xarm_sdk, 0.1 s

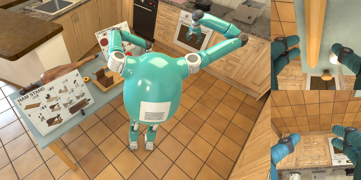R 353 -342 1178, 30 -28 -91, 72 70 2, 52, tips 0 -35 145, 12 34 146, -12 34 146. L 473 -46 854, 23 -23 -94, 69 73 -1, 52, tips 0 35 145, 12 -34 146, -12 -34 146. Base. Camera -724 159 1788, 66 -4 -75, -1 -100 5
right.set_servo_cartesian([353.5, -342.5, 1178.2, 178.6, 24.2, 133.7])
right.set_gripper_position(347)
right.move_thumb(0.0, -35.0, 145.3)
right.move_index(11.5, 33.7, 146.3)
right.move_middle(-11.5, 33.7, 146.3)
left.set_servo_cartesian([472.5, -45.6, 854.3, -179.6, 19.1, 136.7])
left.set_gripper_position(348)
left.move_thumb(0.0, 35.0, 145.2)
left.move_index(11.5, -33.8, 146.4)
left.move_middle(-11.5, -33.7, 146.3)
base.move(0.0, 0.0, 0.0)

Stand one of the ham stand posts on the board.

right.set_servo_cartesian([353.6, -342.5, 1178.1, 178.6, 24.2, 133.8])
right.set_gripper_position(349)
right.move_thumb(0.0, -35.3, 145.4)
right.move_index(11.5, 33.6, 146.4)
right.move_middle(-11.5, 33.6, 146.4)
left.set_servo_cartesian([481.2, -58.8, 829.3, -179.9, 19.6, 136.1])
left.set_gripper_position(350)
left.move_thumb(0.0, 35.3, 145.2)
left.move_index(11.5, -34.2, 146.4)
left.move_middle(-11.5, -33.6, 146.4)
base.move(-0.1, 0.1, 0.0)
